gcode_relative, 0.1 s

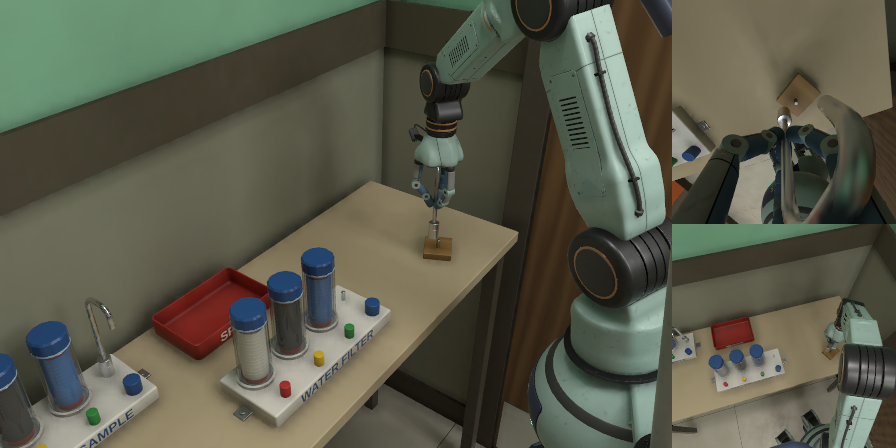R 290 -293 962, 0 5 -100, -96 -27 -1, 3, tips 0 -8 147, 9 6 147, -8 5 146. Base. Camera 125 817 1619, 27 -80 -54, -95 -31 -2

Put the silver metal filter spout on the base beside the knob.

G91 G1 X4.6 Y8.1 Z2.4 A0.0 B0.0 C7.6 S7.1
